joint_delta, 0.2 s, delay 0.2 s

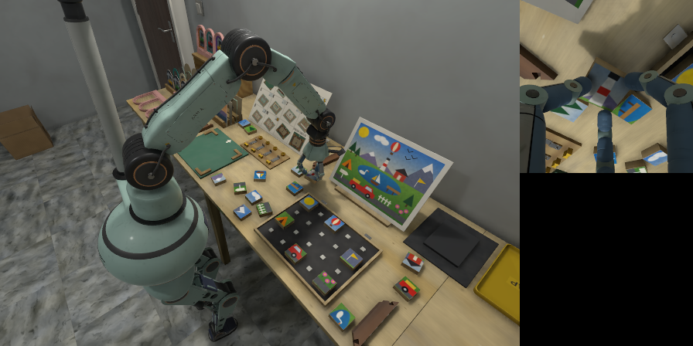R joints 8 41 93 1 39 156, 527 -74 69, 0 0 -100, -96 -27 0, 43, tips 0 -26 145, 28 14 147, -28 14 146. Torso joints 295. Base. Camera -41 -633 805, 37 63 -69, 85 -53 -4

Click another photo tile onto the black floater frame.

R594459571523471091485t500505498i487495496m513495496
